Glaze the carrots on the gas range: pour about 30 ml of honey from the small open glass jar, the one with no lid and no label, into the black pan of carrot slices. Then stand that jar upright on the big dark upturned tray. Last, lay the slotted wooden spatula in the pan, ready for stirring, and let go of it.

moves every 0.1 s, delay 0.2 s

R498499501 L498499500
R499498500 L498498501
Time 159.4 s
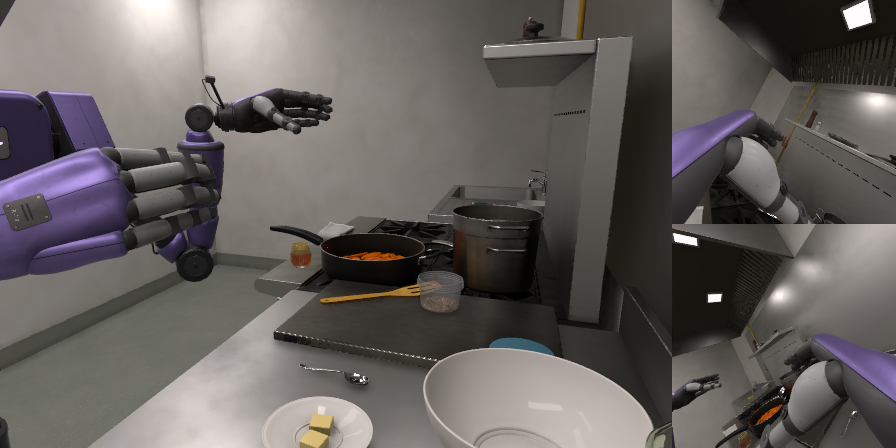C513 R424529425516521596591458494168t526482716i537682718m507683719r478684713l451681680e297617358 L481498608590526464456538418168t526518716i537318718m507317719r478316713l451319680e379612614

R499494500e504492497 L498494502e503498486
R498489500e502485493 L499489502e505494480
R498485500e501481493 L498485501e505489480
R498482501e501478494 L498482500e504485480
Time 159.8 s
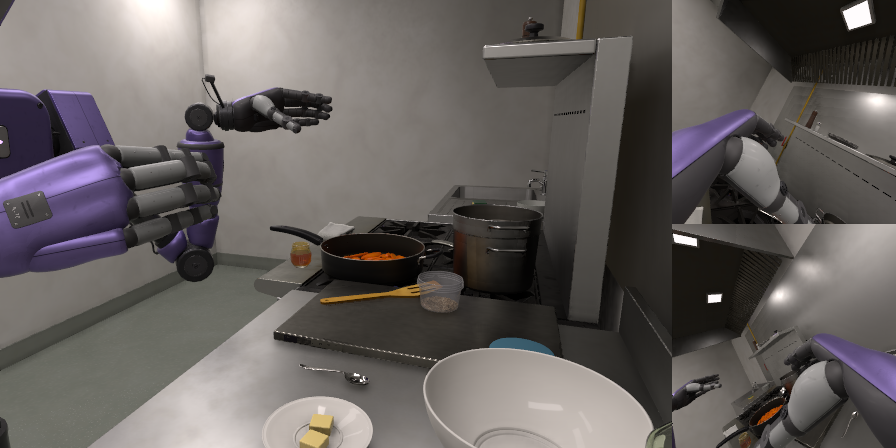C513 R424527425516520597591458494168t526482716i537682718m507683719r478684713l451681680e296614356 L481495608590526464456538418168t526518716i537318718m507317719r478316713l451319680e380610611

R499478501e502475495 L498478501e504482481
R499475500e504473495 L498475501e506478482
R498473500e505472494 L498473501e509476483
R498475500e504474496 L499475501e506478485
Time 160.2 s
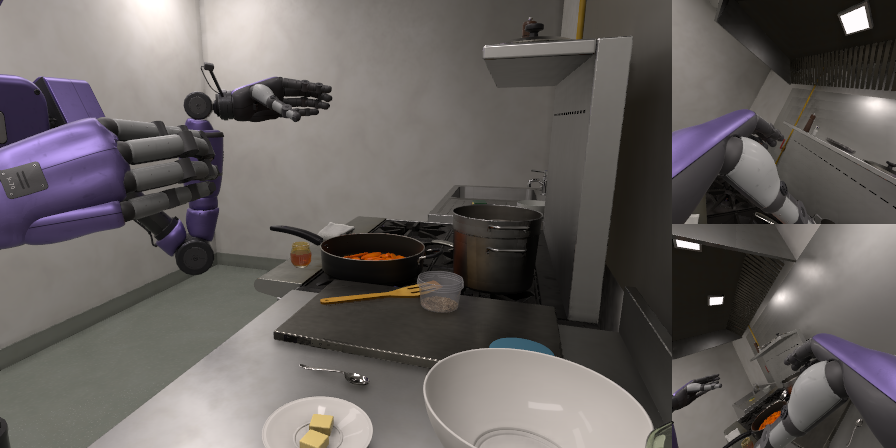C513 R424518426516521597591458494168t526481716i537682718m507683719r478684713l451681680e295603353 L481486608590526464456538418168t526518716i537318718m507317719r478316713l451319680e383601605

R499479500e503476499 L499479501e501482487
R499480501e503477500 L498480501e499484487
R498479501e504477500 L498478501e500483486
R498478500e504477500 L499477501e500482487
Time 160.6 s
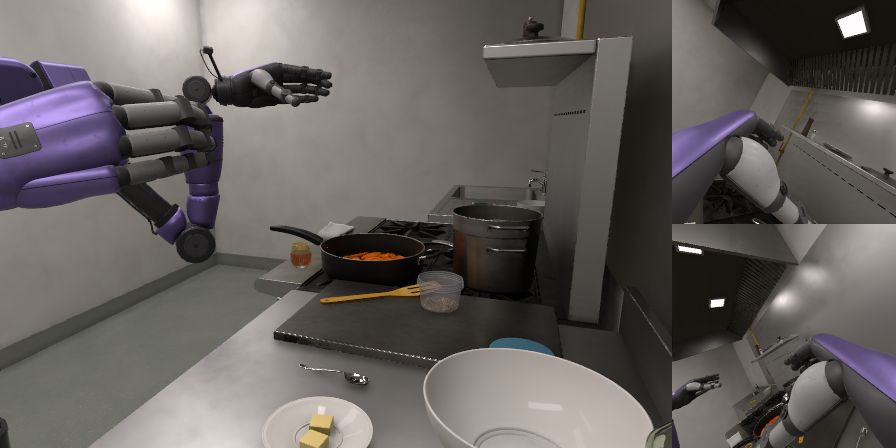C513 R424508426516521597591458494168t526481716i537682718m507683719r478684713l451681680e295593351 L481476608590526464456538418168t526518716i537318718m507317719r478316713l451319680e385591601

R498478500e504476499 L499477501e500481487
R499479500e504476500 L498479501e499483487
R499479500e505476500 L498479501e499483487
R499480500e505477501 L498480501e498483487
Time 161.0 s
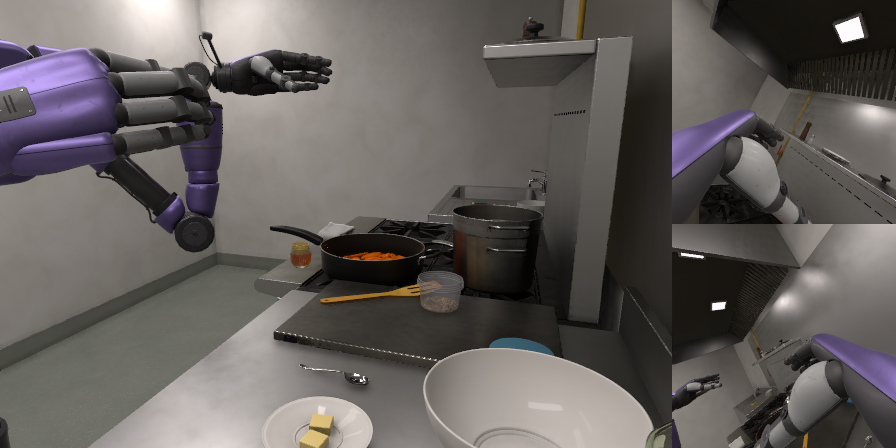C513 R424498425516521596591458494168t526481716i537682718m507683719r478684713l451681680e294583350 L481467608590526464456538418168t526518716i537318718m507317719r478316713l451319680e386581598

R499478501e505477501 L498478501e499482488
R498477501e505476500 L498477501e500481488
R498478501e505476500 L499478501e499482488
R498479500e505476500 L499479501e499482488
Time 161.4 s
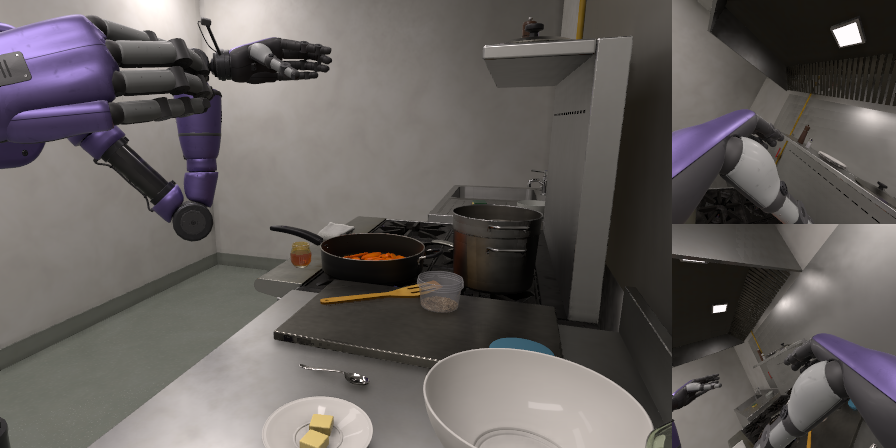C513 R424489426516521597591458494168t526481716i537682718m507683719r478684713l451681680e293573349 L481457608590526464456538418168t526518716i537318718m507317719r478316713l451319680e386572595

R499479500e505477501 L498479501e499482487
R499479500e506476501 L498478502e499482487
R498479500e506476501 L498478502e499482487
R498478500e506476500 L498478501e500481488
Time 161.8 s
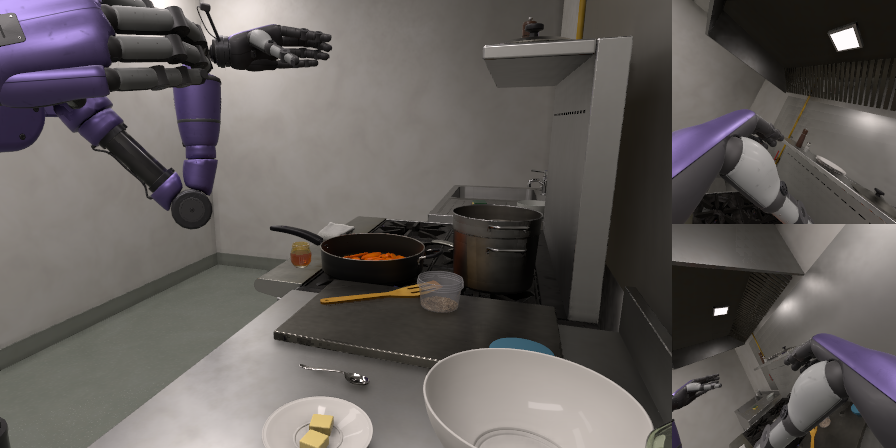C513 R424480425516521597591458494168t526481716i537682718m507683719r478684713l451681680e292563348 L481448608590526464456538418168t526518716i537318718m507317719r478316713l451319680e387562592

R498479501e506477500 L498479501e499482487
R499478501e507476500 L498478501e500481487
R499479500e506477501 L498479502e499482487
R498479500e506477501 L499479502e499482486
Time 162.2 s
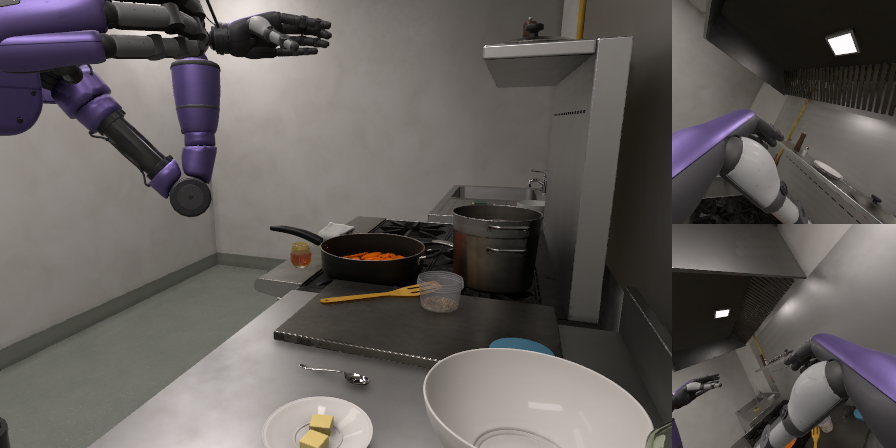C513 R424471426516521596591458494168t526481716i537682718m507683719r478684713l451681680e292553346 L481439607590526464456538418168t526518716i537318718m507317719r478316713l451319680e387553589

R498479501e506477500 L499479501e499482485
R498480501e506477501 L498481501e498483484
R498485500e504479502 L498485501e494486483
R498489500e504484502 L498489501e495491483
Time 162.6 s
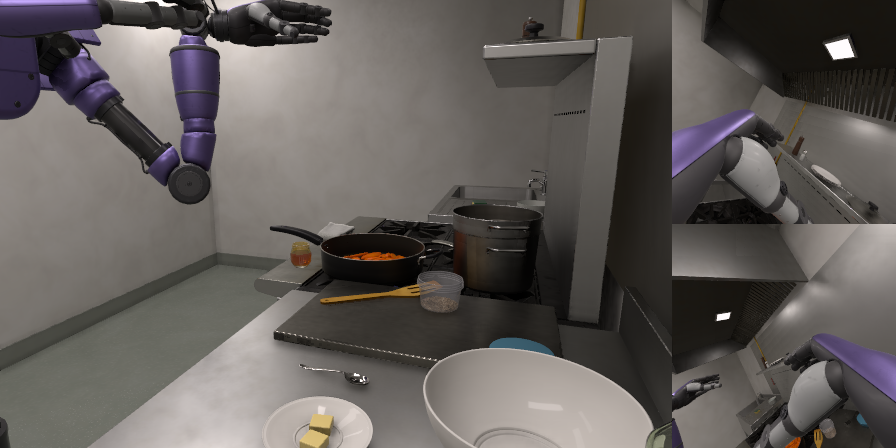C513 R424462425516521596591458494168t526481716i537682718m507683719r478684713l451681680e291544345 L481431607590526464456538418168t526518716i537318718m507317719r478316713l451319680e388543586

R499493501e506490501 L498493501e498495484
Le500500487
hold
hold
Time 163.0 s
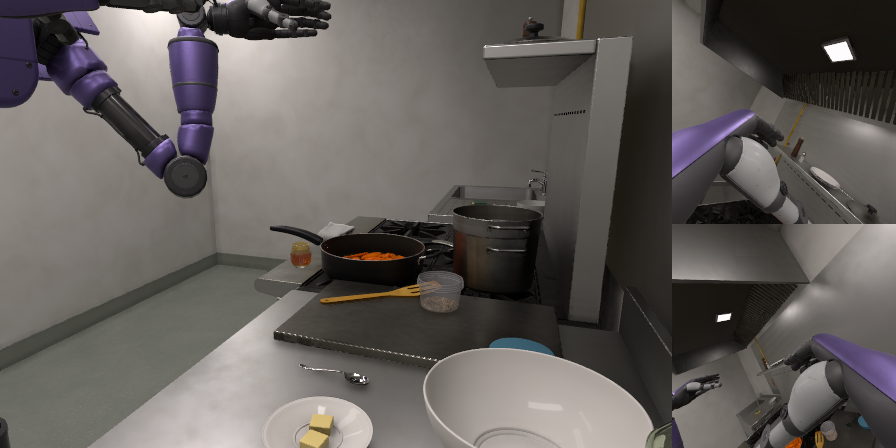C513 R424460426516521596591458494168t526481716i537682718m507683719r478684713l451681680e290539344 L481428607590526464456538418168t526518716i537318718m507317719r478316713l451319680e387540582

hold
hold
R498499500
Li501500500r500509501l500501500
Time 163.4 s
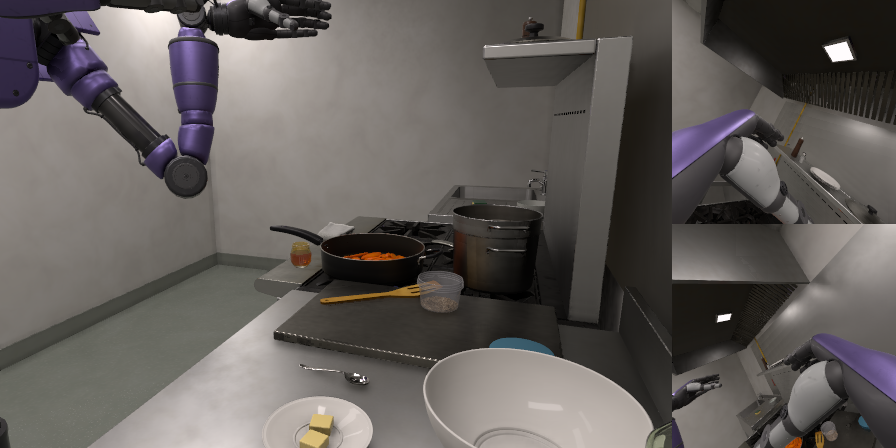C513 R424459426516521597591458494168t526481716i537682718m507683719r478684713l451681680e290540345 L481428607590526464456538418168t526518716i537318718m507317719r478316713l451319680e388540582

Li503500500m502500500r500548497l502526510
Li504500500m503500500r502602459l509579502
Lm503500500r504596415l513606459
Lm502500500r510548417l511575419
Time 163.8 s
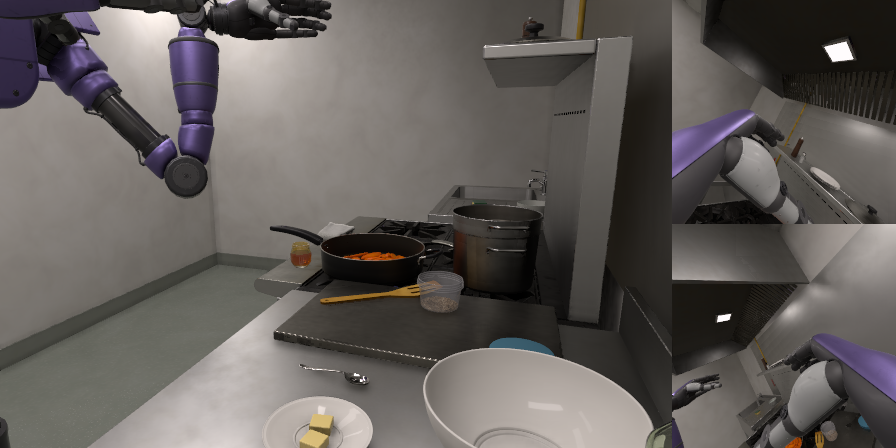C513 R424460425516521597591458494168t526481716i537682718m507683719r478684713l451681680e290540345 L481428607590526464456538418168t526519716i540318718m509317719r473380704l451359691e388540582

Lr502508452l507524430
Lr499500484l501499472
Lr499501494l502499492
L500500501501500500500t500494502i501510501m500507500l501499495
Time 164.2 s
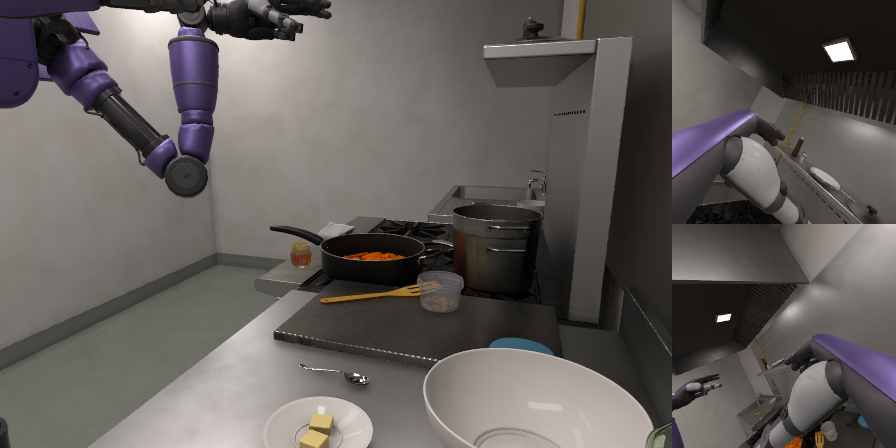C513 R424459425516521597591458494168t526481716i537682718m507683719r478684713l451681680e290540345 L481428607590526464456538418168t526519716i541318718m511317719r483430618l462433609e388540582

L504502499503501500500t500488502i500515501m500512500
L508506497506503500500t500489501i500513500m500512500
L512510495509504500500t500489500i500511500m500512500
L516513493512504500500t500491499i500512500m500512500
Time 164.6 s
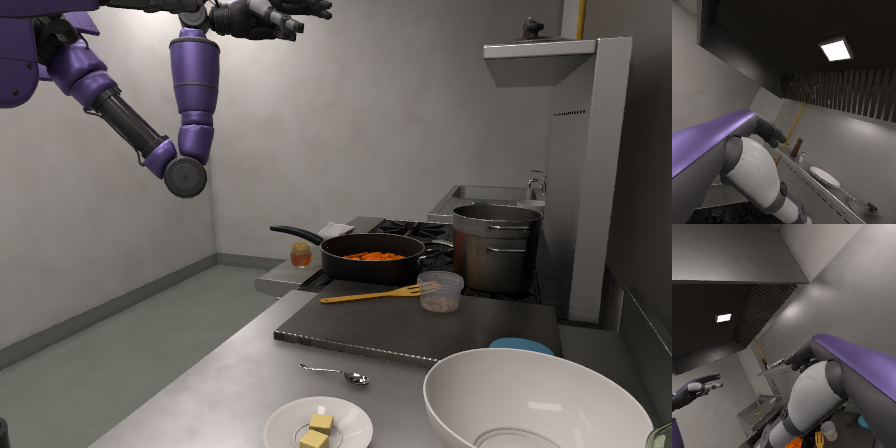C513 R424459425516521596591458494168t526481716i537682718m507683719r478684713l451681680e290540345 L483429606589529464454542421151t527507718i541333719m511328719r482430616l462432604e386541585

L518517491514504500500t500489500i500512500m500512500
L519519489515505500500t500489500i500511500m500512500
L518521488516506499500t499488500i500512500m500512500
L515523488516506499500t500489500i500512500m500512500
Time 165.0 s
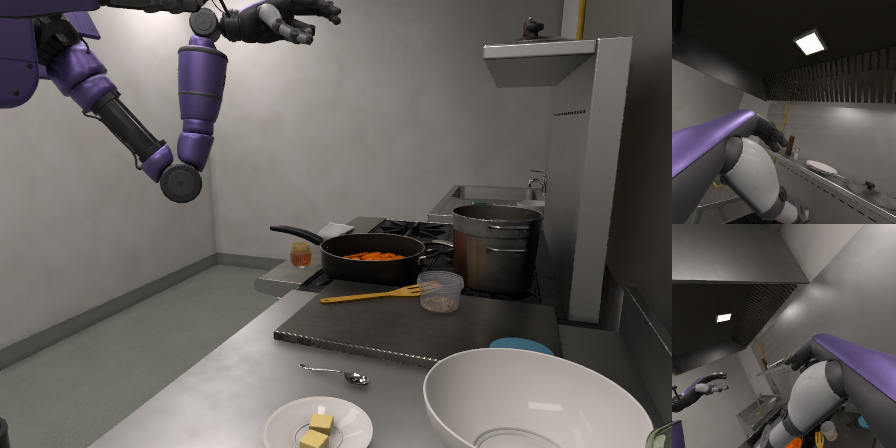C513 R424460425516521596591458494168t526481716i537682718m507683719r478684713l451681680e290540344 L492437602585538465448557436122t527494718i541348719m511344719r482430616l462432604e378546595

L512526487516506500500t500490500i500511500m500512500
L509528486516506500500t500490500i500505500m500511500
L505530485516506499500t500490500i500503500m500505500
L500533484515506500500t500500499i500502500m500501500
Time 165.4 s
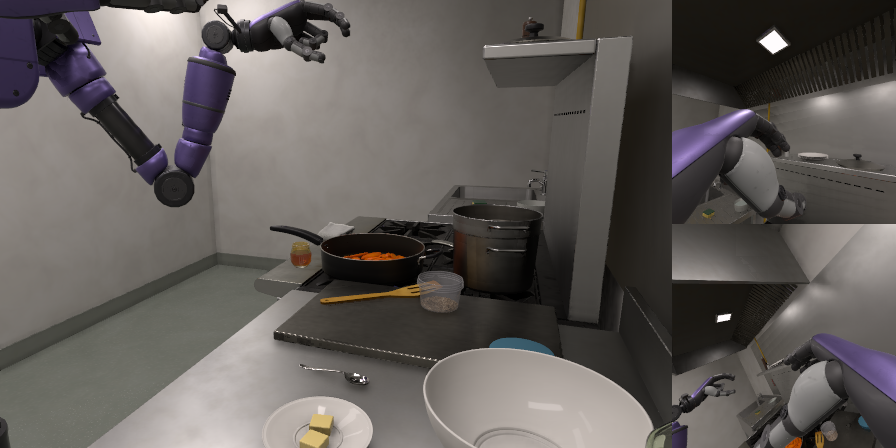C513 R424459426516521597591458494168t526481716i537682718m507683719r478684713l451681680e290540345 L498449595582548469442571459093t526480718i541362719m511360719r482430616l462432604e368550608

L496535483515506500500t500494499i500506499m500504499r500499497l501499498
L493537483516506500500t500501500i501500500m500501500r500499500l501500500
L491540483516506500500t500493500i500502500m500503500r500499498l501500499
L489541484516506501500t500499501i500498501m500499501r500500502l500500501
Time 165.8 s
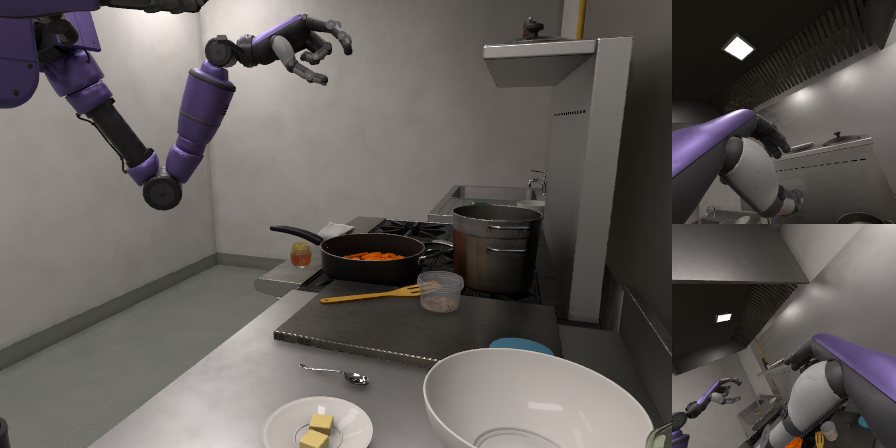C513 R424459425516521597591458494168t526481716i537682718m507683719r478684713l451681680e290540345 L498466588579556476440578484083t526474717i541366719m511364719r482430614l463431603e354553619

L488543484516507502500i500499500r500500501
L487544485516507502500i500498500
L486545486516507501500
L485546487516507501500
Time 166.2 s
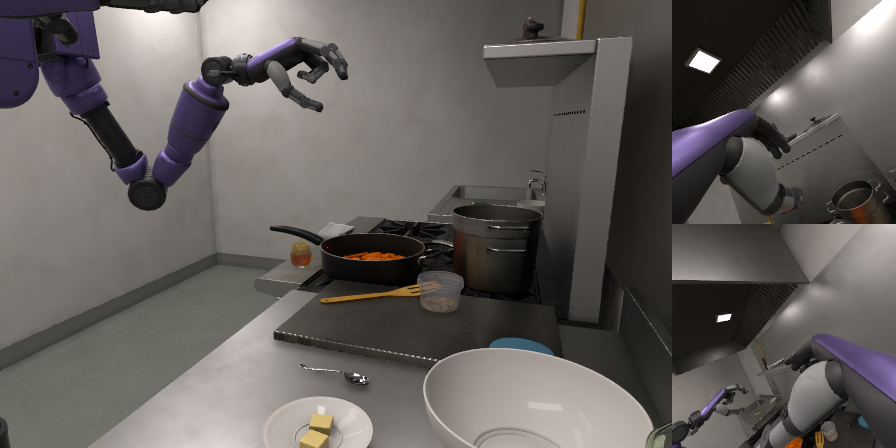C513 R424459425516521597591458494168t526481716i537682718m507683719r478684713l451681680e290540345 L493485581577562485439578510084t526473718i542363719m511363720r483429615l462431604e338554631

L484547487516507502500
L483547488516507503500
L482547489516507503500
L481547490516507502500
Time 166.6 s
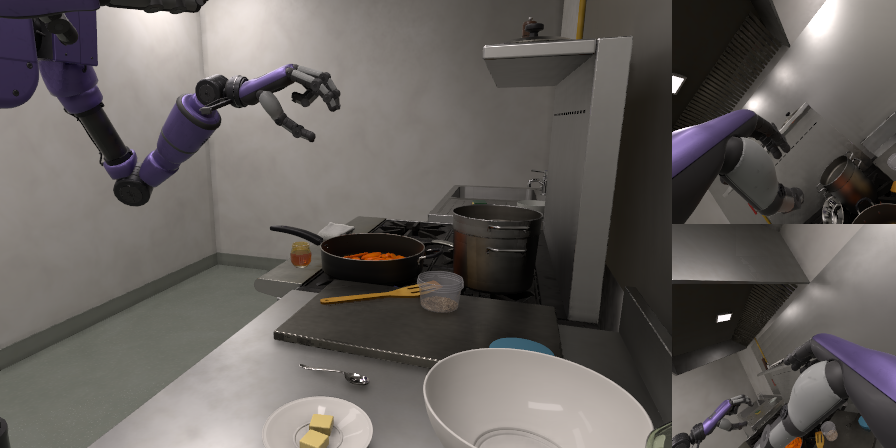C513 R424459425516521597591458494168t526481716i537682718m507683719r478684713l451681680e290540345 L487506576575565495440572536084t526473718i541363719m511363720r483429615l462431604e323551642

L480547491517507502500
L479547492517506502500
L479546493516506503500
L477544494516507503500
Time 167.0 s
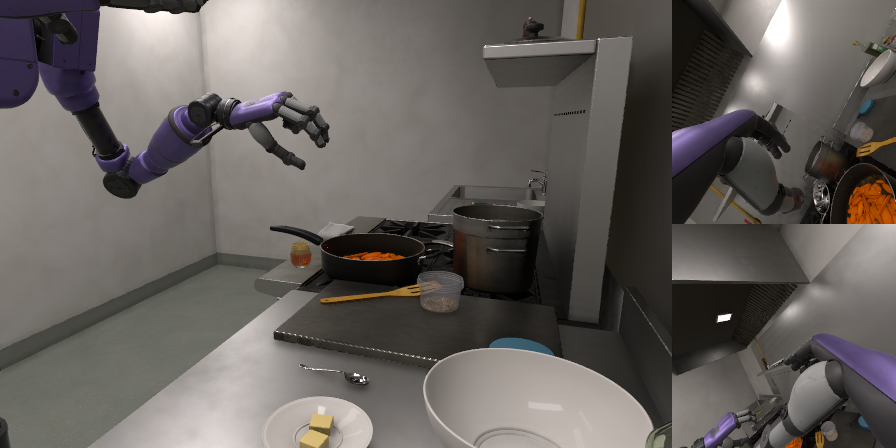C513 R424459426516521597591458494168t526481716i537682718m507683719r478684713l451681680e290540345 L478527573575566507444558559084t526473718i541363719m511363720r483429615l462431604e311547651

L475542495516507503500
L473540496516506503500
L472537497516506503500
L471535498516506503500
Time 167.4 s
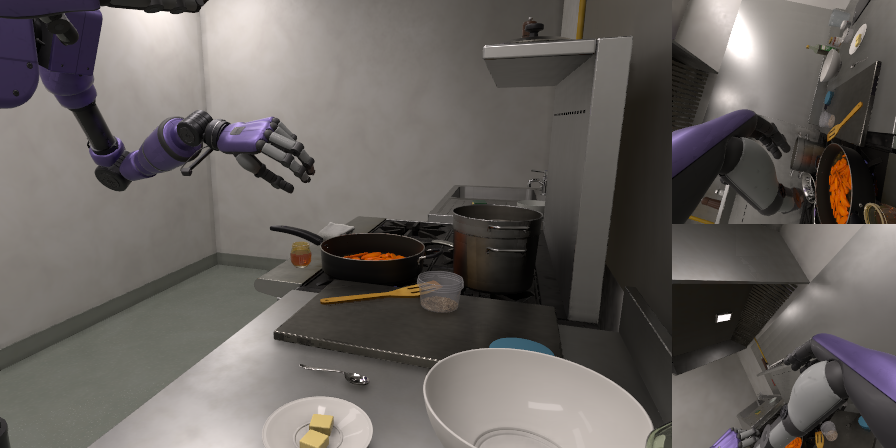C513 R424459426516521597591458494168t526481716i537682718m507683719r478684713l451681680e290540345 L468546571575564517449539576084t526473718i541363719m511363720r483429615l462431604e302541658

L470533500517506503500
L471534501516506503500
L474536502515506503500
L480539503513505503500
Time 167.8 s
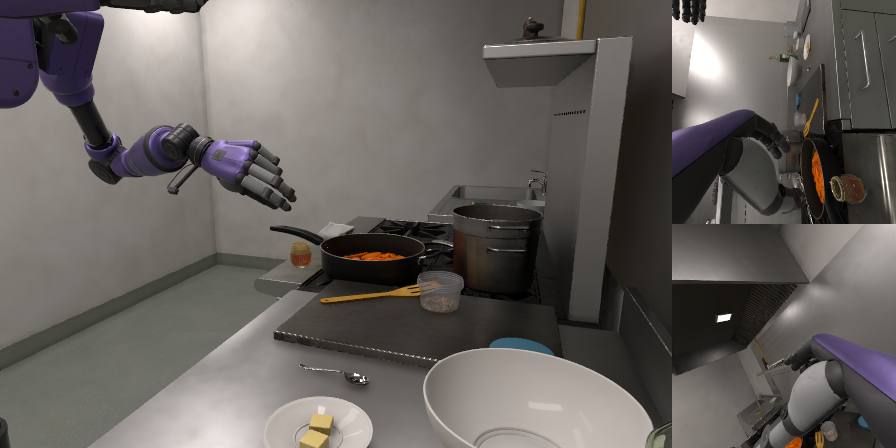C513 R424459425516521597591458494168t526481716i537682718m507683719r478684713l451681680e290540345 L456561571576559527456516588084t526473718i541363719m511363720r483429615l462431604e295536664

L490538504509504503500
L499534505505502502500
L505527505502501502500
L507520504
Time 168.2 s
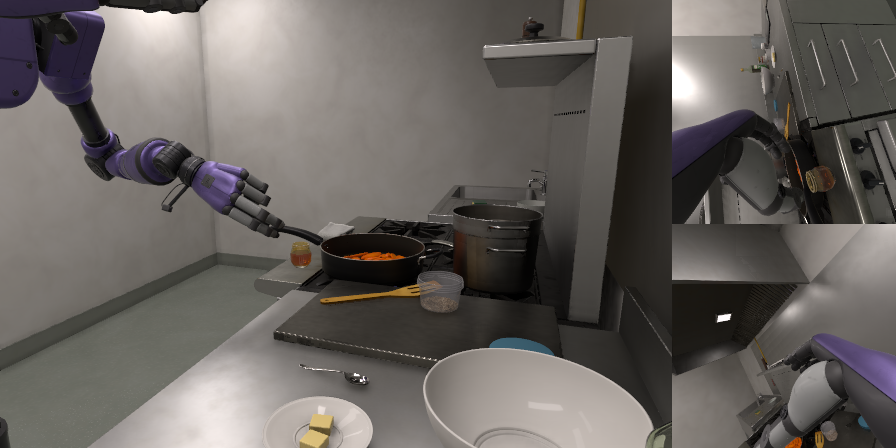C513 R424459425516521596591458494168t526481716i537682718m507683719r478684713l451681680e290540344 L451578573577555533460501592084t526473718i541363719m511363720r483429615l462431604e292535664

L505513503
L503508502
hold
hold
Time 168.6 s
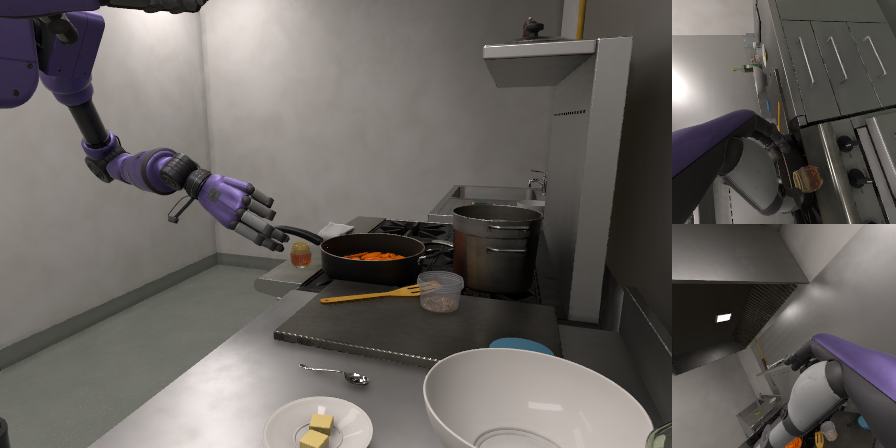C513 R424459425516521596591458494168t526481716i537682718m507683719r478684713l451681680e290540344 L454585574576556533461500592084t526473718i541363719m511363720r483429615l462431604e294536663

L498499501
hold
hold
L497499501
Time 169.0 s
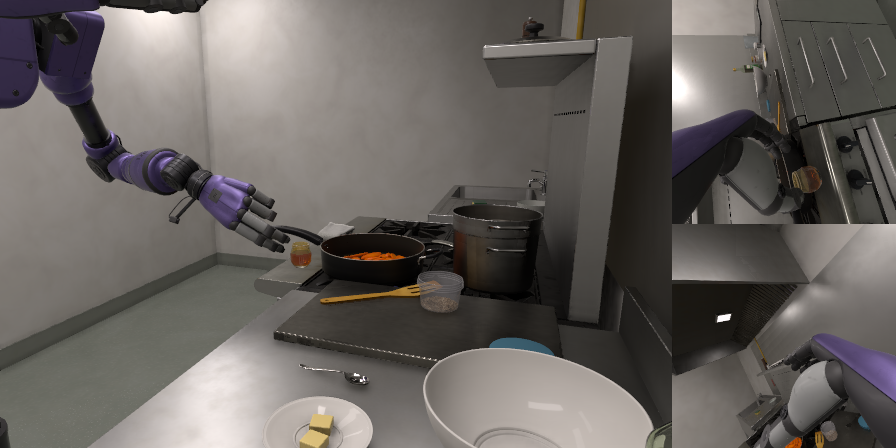C513 R424459425516521597591458494168t526481716i537682718m507683719r478684713l451681680e290540345 L454585575576556532461500592084t526473718i541363719m511363720r483429615l462431604e294535664

L497499501
hold
hold
L505505503
L511510506
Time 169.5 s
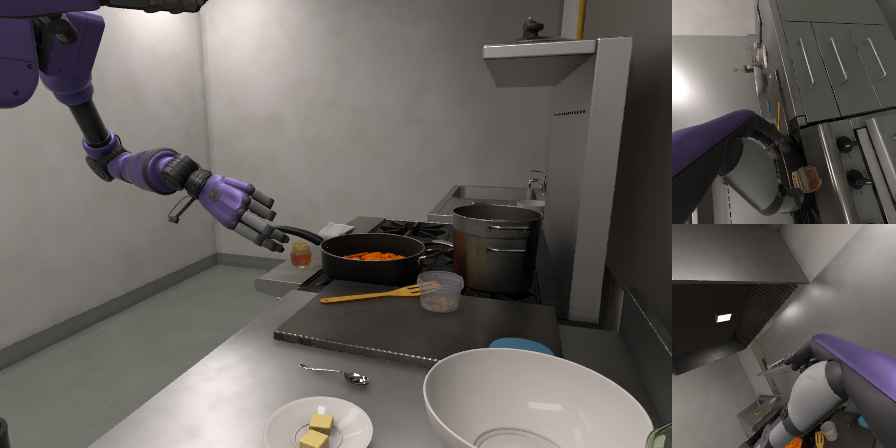C513 R424459425516521597591458494168t526481716i537682718m507683719r478684713l451681680e290540345 L453585575576556532461500592084t526473718i541363719m511363720r483429615l462431604e294535664

L516514509
L519514509
L518514509
L517513509
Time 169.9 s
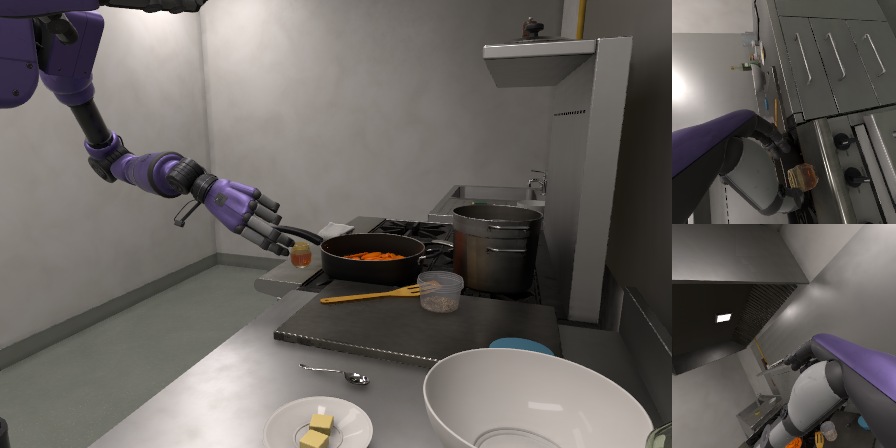C513 R424459425516521596591458494168t526481716i537682718m507683719r478684713l451681680e290540344 L459590577576556533460500592084t526473718i541363719m511363720r483429615l462431604e299536663

L516512508
L514511507
L511508505
L507505504
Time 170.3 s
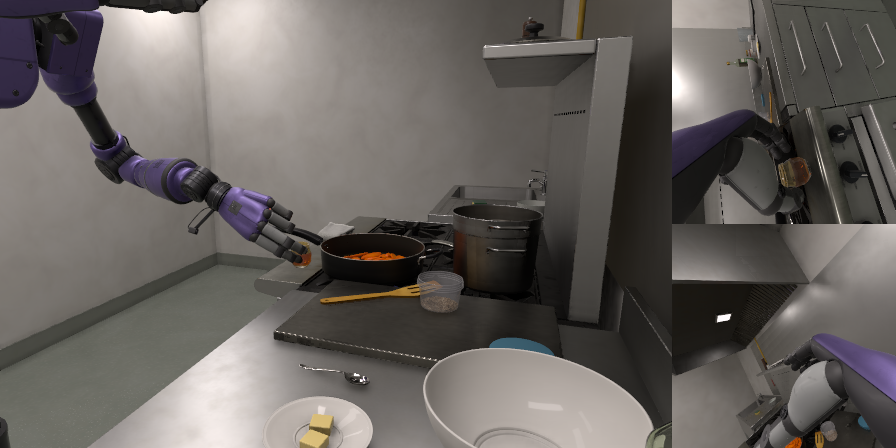C513 R424459425516521596591458494168t526481716i537682718m507683719r478684713l451681680e290540344 L468596581576556533460500592084t526473718i541363719m511363720r483429615l462431604e304537663

L502502502
hold
hold
hold
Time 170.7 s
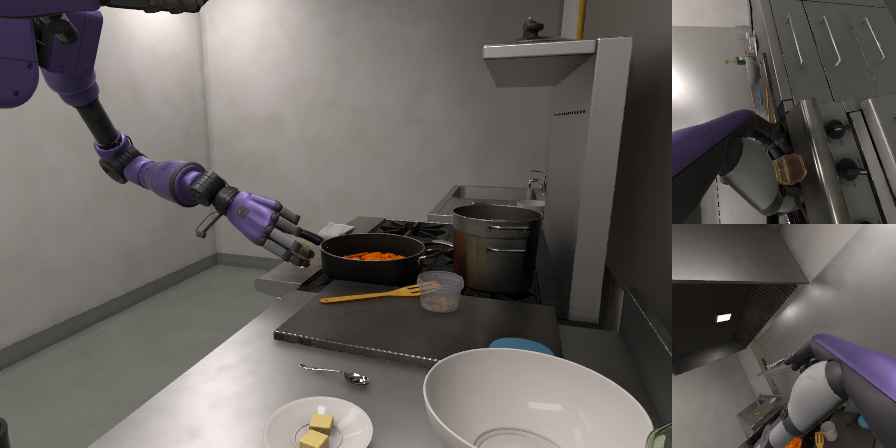C513 R424459425516521596591458494168t526481716i537682718m507683719r478684713l451681680e290540345 L471598582576556532461500592084t526473718i541363719m511363720r483429615l462431604e306537663

hold
hold
L499499500
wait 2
Lt500495500i500504500m500505500
Lt500494500i500505500m500506500
Li500505500m500506500
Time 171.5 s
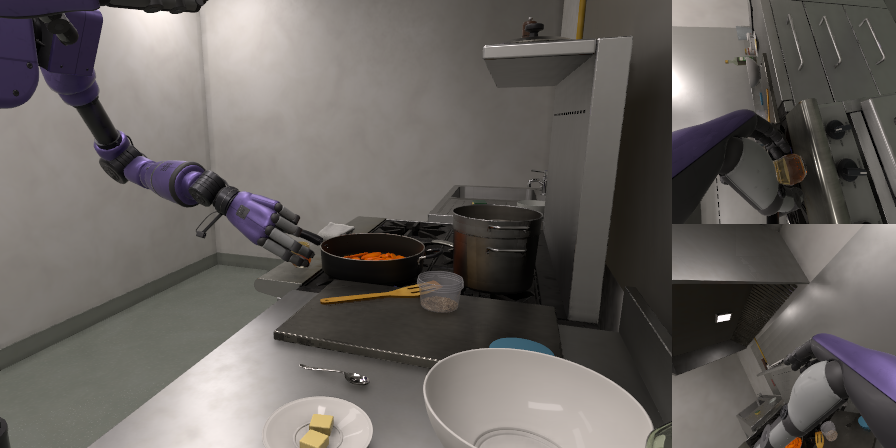C513 R424459425516521596591458494168t526481716i537682718m507683719r478684713l451681680e290540345 L471598582576556532461500592084t526473718i541363719m511363720r483429615l462431604e306537663

Lt500495500i500505500m500506500
Lt500496500i500505500m500506500
Lt500496500i500505500m500506500
Lt500495500i500505500m500506500
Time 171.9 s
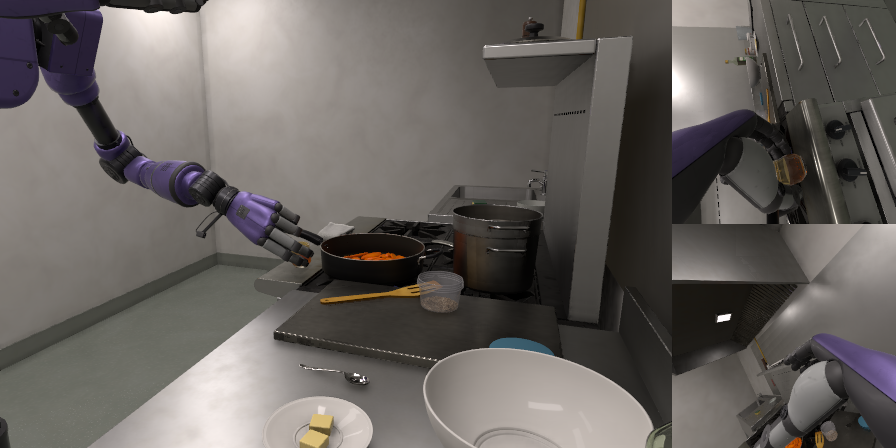C513 R424459425516521596591458494168t526481716i537682718m507683719r478684713l451681680e290540345 L471598582576556532461500592069t527466718i541370719m511372720r483429615l462431604e306537663

Lt500495500i500505500m500506500
Lt499495500i500505500m500506500
Lt500499499i500501500m500501499
Lt500489498i500504499m500505498r500500498l501500498
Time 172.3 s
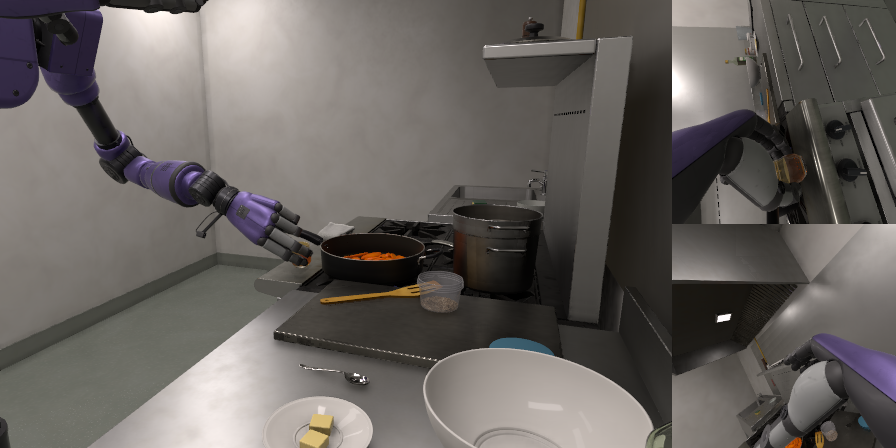C513 R424459425516521596591458494168t526481716i537682718m507683719r478684713l451681680e290540345 L471598582576556532461500592058t527462718i541377720m511379720r483429615l462431604e306537663

Lt501479496i499508498m500508497r500500495l501499495
Lt502473494i499511497m500512496r500500495
Lt502475494r500500495l501499496
Lt502475495i498513498m500513496r500499495l501499496
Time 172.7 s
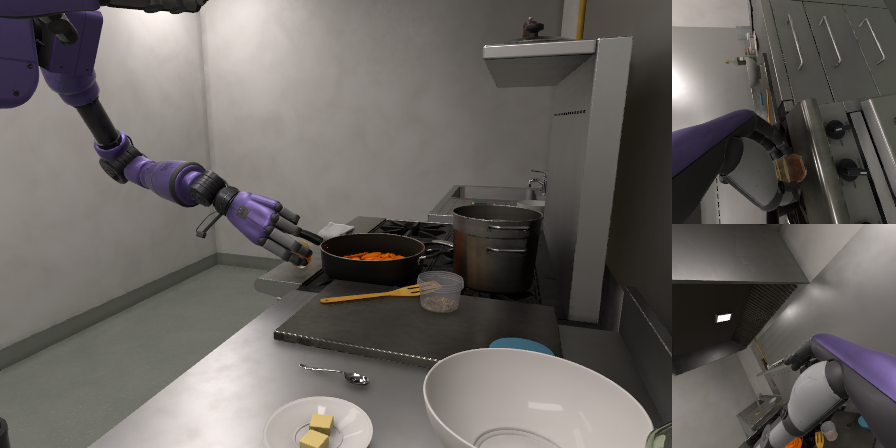C513 R424459425516521596591458494168t526481716i537682718m507683719r478684713l451681680e290540345 L471598582576556532461500592055t527460718i542377719m511380719r483430611l463430600e306537663

Lr500499495l501499496
Lr500499495l501499496
L498498500t502475494i499513497r500499495l500499496
L496492499
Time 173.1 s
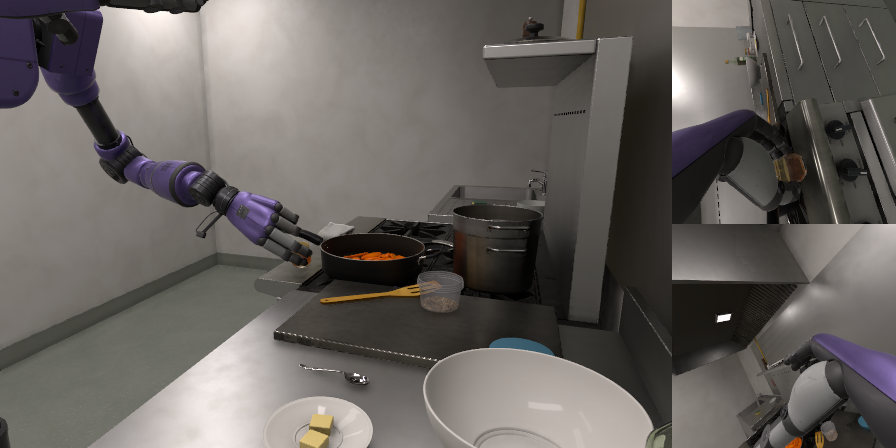C513 R424459425516521596591458494168t526481716i537682718m507683719r478684713l451681680e290540345 L471598582576556532461500592055t527460718i541378720m511380719r483429605l463429595e306537663

L494483499r499499496l500499496
L491473498
L489465497r499498497l500499498
L490458497
